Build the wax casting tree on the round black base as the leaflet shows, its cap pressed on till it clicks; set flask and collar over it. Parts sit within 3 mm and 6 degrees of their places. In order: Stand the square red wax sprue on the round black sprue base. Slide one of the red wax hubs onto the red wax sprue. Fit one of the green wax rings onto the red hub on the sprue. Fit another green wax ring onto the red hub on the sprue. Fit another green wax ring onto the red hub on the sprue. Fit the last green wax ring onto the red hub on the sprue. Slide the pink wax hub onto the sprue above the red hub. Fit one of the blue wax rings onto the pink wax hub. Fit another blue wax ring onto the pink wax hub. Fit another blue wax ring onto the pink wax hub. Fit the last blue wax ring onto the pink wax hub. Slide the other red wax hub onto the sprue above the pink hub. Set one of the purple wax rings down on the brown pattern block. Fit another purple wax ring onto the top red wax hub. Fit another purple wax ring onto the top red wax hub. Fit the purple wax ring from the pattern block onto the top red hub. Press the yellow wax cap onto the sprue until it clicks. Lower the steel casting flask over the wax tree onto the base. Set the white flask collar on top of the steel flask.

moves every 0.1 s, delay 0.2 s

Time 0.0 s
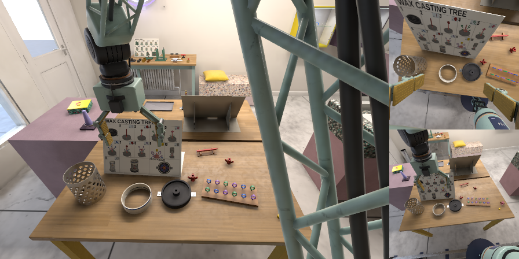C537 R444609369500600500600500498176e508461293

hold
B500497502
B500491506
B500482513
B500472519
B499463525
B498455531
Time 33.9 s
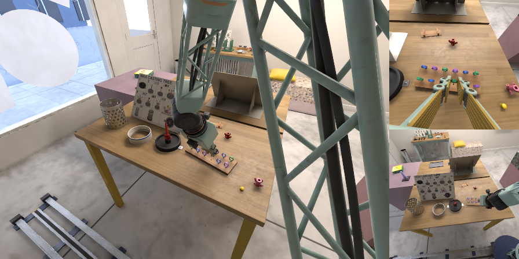C537 R519643397530587539578501437021e517467313

R479492518497518512500
R476494519497520514500
R475496520497523516500
R475496521497525517500
R476496520496526518500
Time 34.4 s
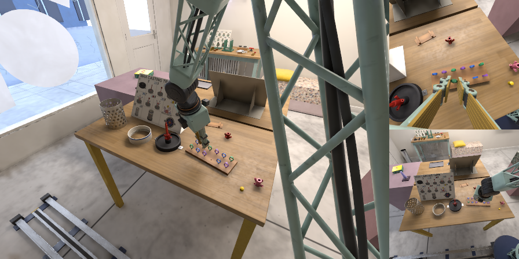C537 R509636405523594525550510414021e520467313

R476497519496527519500
R476498519497527519500
R475497519497527519500
R473497519497526519500
R471499519497525519500
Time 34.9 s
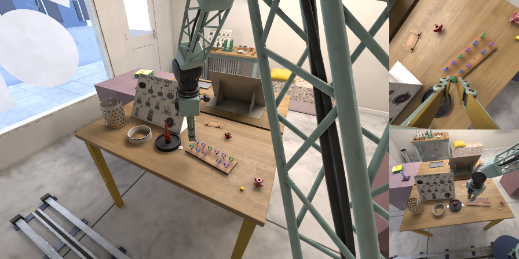C537 R495634416502599511499511401021e523471322

R469502519498524518500
R472506517498519514500
R477511513499511509500
R484513509500505505500
R489511505501502503500
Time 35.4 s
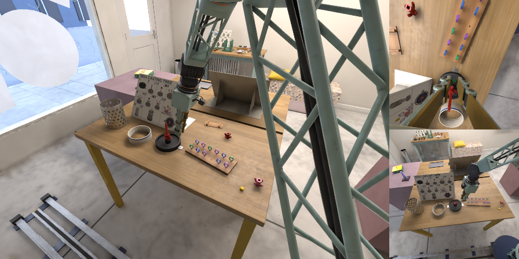C537 R480635425480597509457500409021e524476330

R494508503
R496505502
R498503501
R499502501
hold
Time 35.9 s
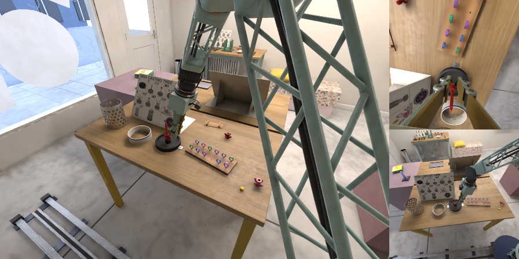C537 R475639428477597511455499411021e522480334

hold
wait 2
R499502500
R497503501
R497504501
R497503501
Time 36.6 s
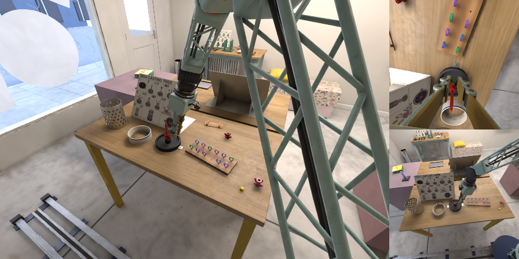C537 R475640428477597511455499411021e522480334

R498503501
R498503501
R498503501
R497502501
hold
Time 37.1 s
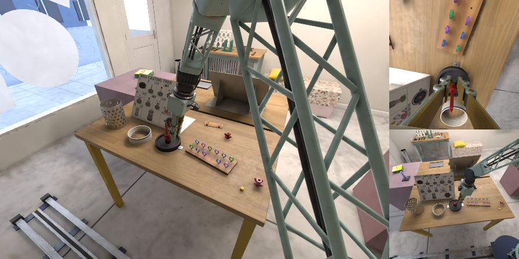C537 R474642429477597511455499411021e521481336

hold
hold
R499502501
R497504501
R496504501
R497502501500500500510
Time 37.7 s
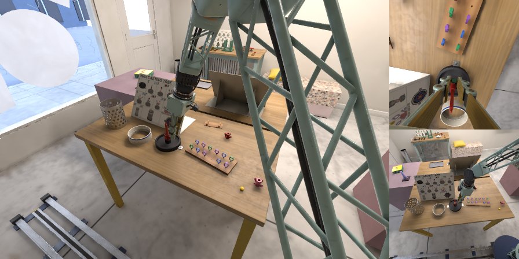C537 R473642429477597511455499411021e520482336

R499501501500500500506
hold
hold
R501499499
R504491498
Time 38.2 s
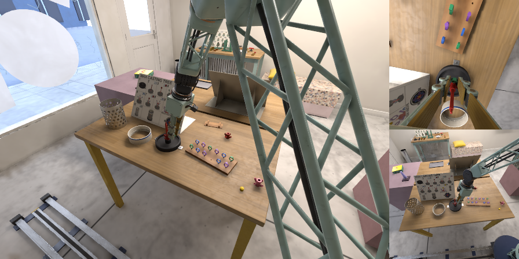C537 R472643430477597510455499411027e519483337

R509484496501499499500
R512480493501492496500
R513483491502483491500
R513490490503476487500
R513495488503472485500
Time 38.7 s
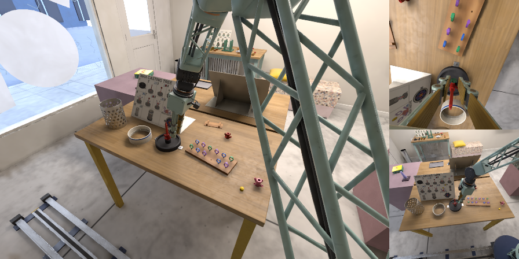C537 R475638428478597511459501409027e521479333

R513500488503471484500
R512502488503471483500
R511502488503470483500
R511503488504470483500
R512503488504470483500
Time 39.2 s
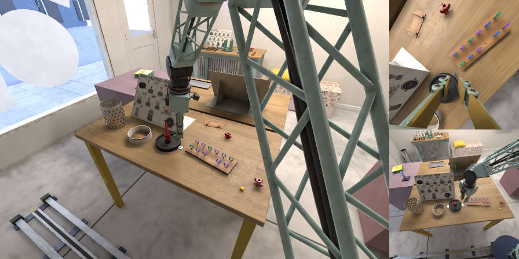C537 R482635421497599511510511401027e517476327

R512503488504471483500
R513506489504472483500
R513509490503473484500
R510513493502479488500
R508515498502487492500
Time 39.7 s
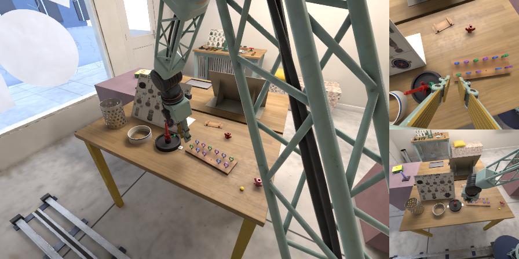C537 R489637415517596523563507423027e512473321

R506514501501494496500
R504511502
R503508502
R501505501
R500502501
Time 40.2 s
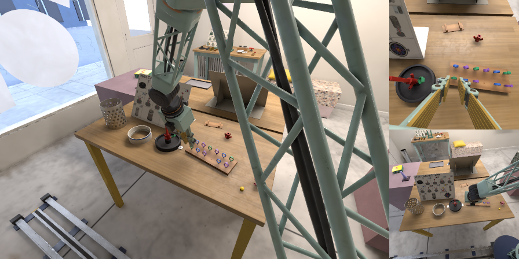C537 R493644414522593530579501439027e509475322

hold
R500500500
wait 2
R502506502
R503512504
R504515505
